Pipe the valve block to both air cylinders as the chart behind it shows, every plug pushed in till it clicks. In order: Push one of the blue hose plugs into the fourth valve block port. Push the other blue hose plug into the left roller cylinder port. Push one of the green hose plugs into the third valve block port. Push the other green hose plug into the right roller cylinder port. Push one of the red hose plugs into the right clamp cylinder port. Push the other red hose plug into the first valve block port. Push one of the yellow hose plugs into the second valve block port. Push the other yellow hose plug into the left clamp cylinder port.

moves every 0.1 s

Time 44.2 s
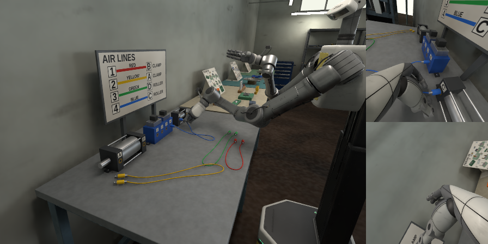C520 R583508596405483472472497596104t509490633i525612635m507613635r489613631e677587618 L507608561447572543540476589012t516470622i518429623m507453577r489457571e596580494

L519478490500507503500i500501500e501514478
L524485486499513505500i500501500
L526493484499517506500
L526495484499518506500
L526496484499518506500e504517453
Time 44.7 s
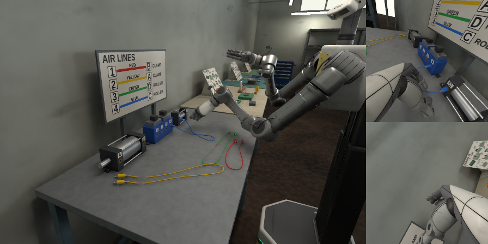C520 R583508596405483472472497596104t509490633i525612635m507613635r489613631e677587618 L520602554453568556563482576012t516470622i518429624m507453580r489457571e600592476

L526497484499519507500e501513449
L526497484499519507500e504511451
L527496485499519506500e506508454
L527496485499519506500e506505454
L526496485499519506500e506503454
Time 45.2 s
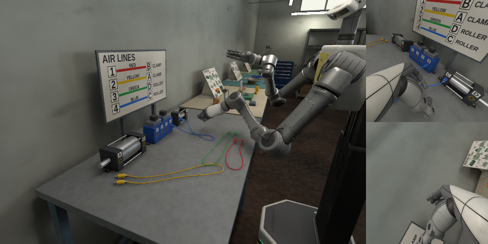C520 R583508596405483472472497596104t509490633i525612635m507613635r489613631e677587618 L535600546466565568586493550012t516470622i518429624m507453580r489457571e602597450

L526497485499519506500e505499454
L526498485499520505500e504496454
L526501485498520504500e502492455
L525503485497519503500e499488458
L525505486495519501500e496484460
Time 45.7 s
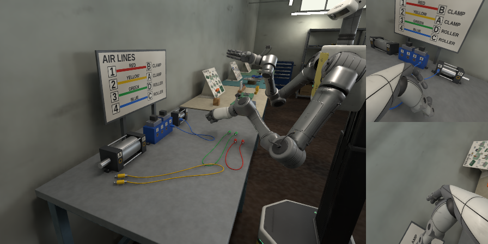C520 R583508596405483472472497596104t509490633i525612635m507613635r489613631e677587618 L549600539485566574598502518012t516470622i518429624m507453580r489457571e604595427

L526507487495520500500e494481463
L525508487495520500500e493479464
L525508486494519500500e492476467
L525507486494519501500e491474470
L525507487494519501500
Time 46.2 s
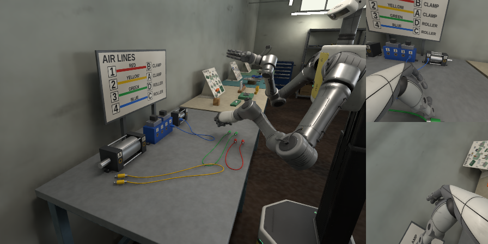C520 R583508595405483472472497596104t509490633i525612635m507613635r489613631e677587618 L563605531509574567598504483012t516470622i518429624m507453580r489457571e601584409

L525508488494519500500
L525507488494520500500
L525508488494520500500
L525508487494519500500
L520506490495515500500
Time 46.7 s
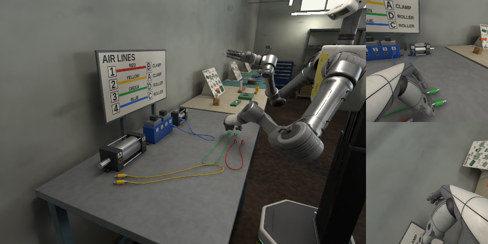C520 R583508595405483472473497596104t509490633i525612635m507613635r489613631e677587618 L577610524528581552587501450012t516470622i518429624m507453580r489457571e595570398

L510502495
hold
L501499500
hold
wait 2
L501500501
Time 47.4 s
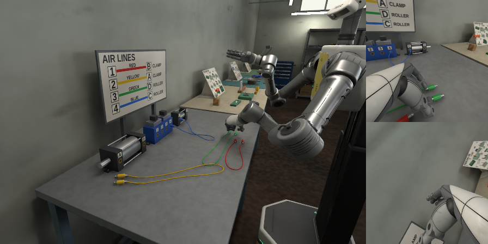C520 R583508595405483472473497596104t509490633i525612635m507613635r489613631e677587618 L578610524531581550585500447012t516470622i518429624m507453580r489457571e594567397

L501500502
hold
hold
hold
L505504504500499500500
L508509508500498500500e502513510
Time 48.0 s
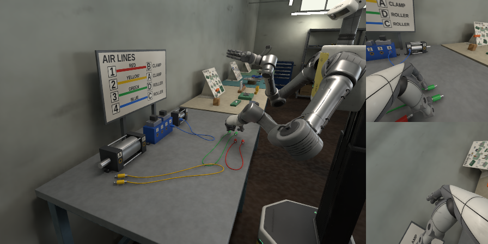C520 R583508595405483472473497596104t509490633i525612635m507613635r489613631e677587618 L579611525530581550585500448012t516470622i518429624m507453580r489457571e594568398

L508510510500497500500
L508510511500497500500
L507511509
L506511506
L505509503
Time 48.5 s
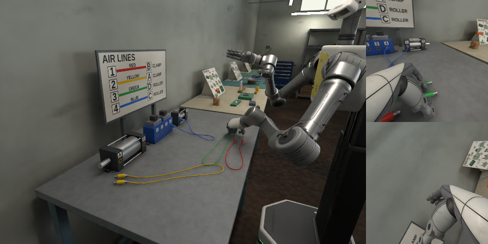C520 R583508596405483472473497596104t509490633i525612635m507613635r489613631e677587618 L582618530529581551587500451012t516470622i518429624m507453580r489457571e597577403

L503508501
L502507500
L502506499
hold
L501501500
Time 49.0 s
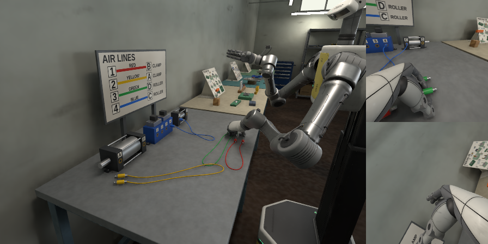C520 R583508595405483472473497596104t509490633i525612635m507613635r489613631e677587618 L583621530529581551587500451011t516469622i518430624m507453580r489457571e599579403

hold
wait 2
L500500500t500497500i500503500
L500500501t500496500i500505500
L499500501
L499500501t501496500i501504500
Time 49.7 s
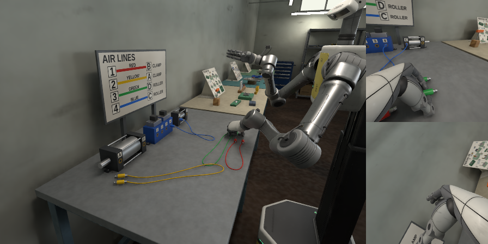C520 R583508596405483472473497596104t509490633i525612635m507613635r489613631e677587618 L582621530529581551587500451006t517466622i518434623m507453580r489457571e599579403

L499500501t501496500i501504500
Li500504501
Lt500500501i500501500
Lt501490497i502510495m500500499r500499498
L501500500t502479491i504520488m500500497r500500497
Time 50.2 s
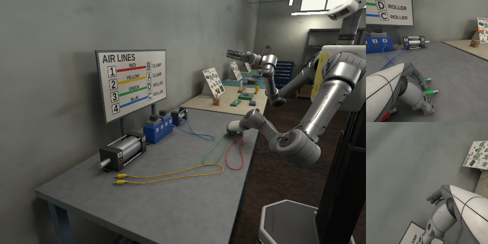C520 R583508595405483472473497596104t509490633i525612635m507613635r489613631e677587618 L582621530529581551587500451001t517463622i520437623m507453579r489456570e598579404

L501498500t503472486i505526482m500500496r500500497
L501495500t502477490i504522487r500500497
L499490500500499500500t502482493i503516491m500500497r500500497
L493483499500495500500t501488496i502511495m500500497r500500497
L486478497501490500500t501488496m500500497r500499497
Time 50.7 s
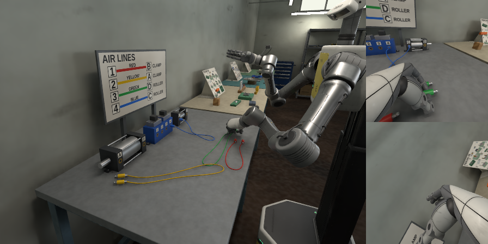C520 R583508595405483472473497596104t509490633i525612635m507613635r489613631e677587618 L579616530526581552589500455001t518463621i519438623m507453574r489457565e597578404

L478480495503485500500t501487496m500500497r500499497e504503501
L473485494505483500500t501486495i502513493m500500497r500499497e509509501
L471490493506482500500t502483493i502516491m500500497r500499497e513513503
L470492492506481500500t502480492i502519489m500499497e514516505
L470493493506481501500t503477490i503521487r500499498e513517509
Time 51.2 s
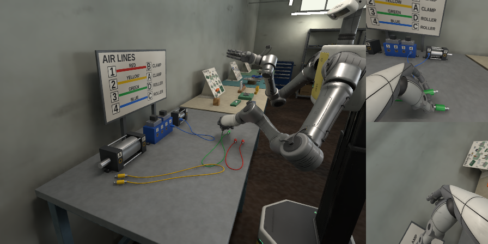C520 R583508595405483472472497596104t509490633i525612635m507613635r489613631e677587618 L563609527508575565599501486001t518462622i521438623m507452569r489455561e602582404

L470493493506481501500t503475489i503523485r500498499
L470493494506481500500t503473487i504525483m500499499
L470492494507481500500t503473487
L469493494506481500500t503473487
L469494494505481500500t503473487
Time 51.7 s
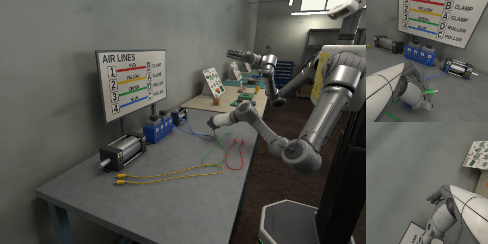C520 R583508595405483472473497596104t509490633i525612635m507613635r489613631e677587618 L545605525485567572598500520001t518462621i519438623m507451568r489453560e608591411

L468495494504482498500t503473487e497510523
L467498494503482495500t503473487e491505524
L466500494502482492500t503473487e487502527
L467501495501483490500t503473487e484500528
L467502495501484489500t503473487e482498529
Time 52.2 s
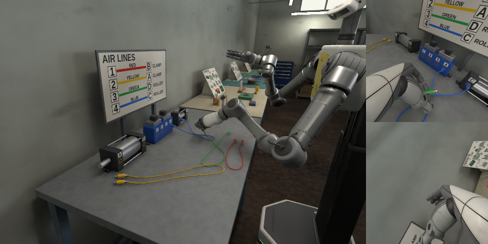C520 R583508596405483472473497596104t509490633i525612635m507613635r489613631e677587618 L526605522472567568586486549001t518462621i519438623m507451568r489453560e604594424

L467502495501484489500t503473487e481496529
L467502495500484489500t503473487e480494530
L467502494500484489500t503473487e479491531
L467501494500484489500t503473487e479489532
L466501495500483489500t503473487e478486533
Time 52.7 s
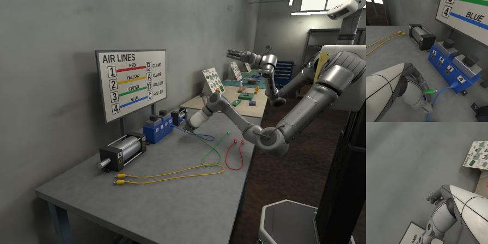C520 R583508596405483472473497596104t509490633i525612635m507613635r489613631e677587618 L507607519468573561563469571001t518462621i519438623m507451568r489453560e594590439

L466502496500483490500t503473487
L467504498500484491500t503473487
L470507503500486495500t503473487
L475508508500488499500t503473487
L486505506500493500500t503473487
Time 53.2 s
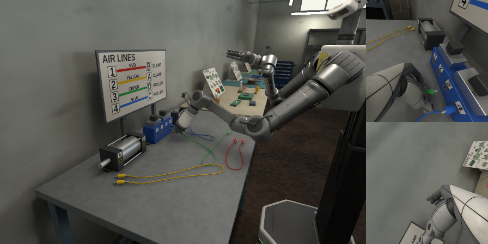C520 R583508596405483473473497596104t509490633i525612635m507613635r489613631e677587618 L491611520462576552539462584001t518462621i519438623m507451568r489453560e585583456

L496501502t503473487
Lt503475488i505523485
L502499499499500501500t502480492i504519490m500500499r500500499
Lt501486495i502514493m500499498
L501499500t501488496i502512495m500500499
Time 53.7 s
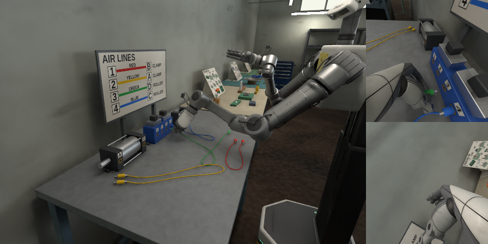C520 R583508596405483472473497596104t509490633i525612635m507613635r489613631e677587618 L491611520461577551539463584002t518462622i519438623m507451566r489453559e585582458

Lt501488496i502512494
Lt501488496m500500501
L500498499t501487495m500500501r500500501
Lt501487495
Lt501487495
Lt501488495
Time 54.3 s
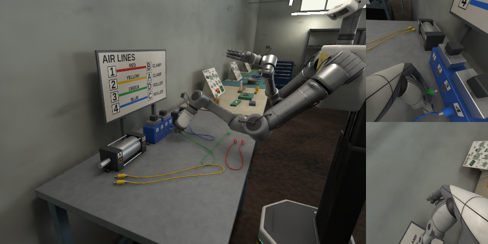C520 R583508596405483472473497596104t509490633i525612635m507613635r489613631e677587618 L490611520461577551539463584002t518462622i519438623m507451567r489453560e584582458

Lt501488495
Lt501488495
L498499500501499500500t501487495
L492501502501496500500t501487496
L490501504500496500500t501487496
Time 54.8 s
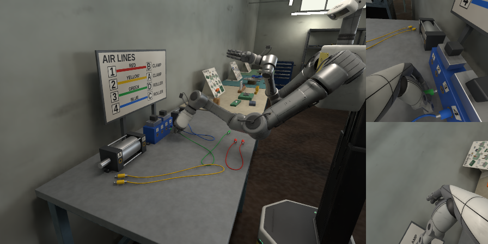C520 R583508596405483472473497596104t509490633i525612635m507613635r489613631e677587618 L488612521460576551536462585002t518462622i519438623m507451567r489453560e584581460

L491499504t501486495i503514493
L494499502t501487495i503513493
L497498501t501487495
L498499501t501487495
L498499501t501487495i501512494
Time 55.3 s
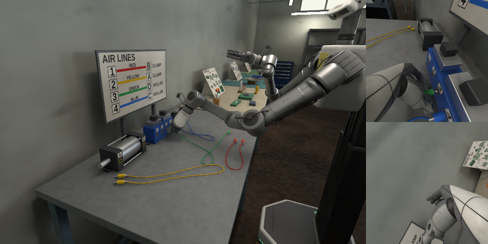C520 R583508595405483472473497596104t509490633i525612635m507613635r489613631e677587618 L485612522459576550535463586002t518462622i521438623m507451567r489453560e582578464

L498498502t501487495i501513494e495494503
L498499502t502484494i502515492
L497499502t502481493i503518490
L496498502t502478491i502521488
L496498503t503476489i502523486
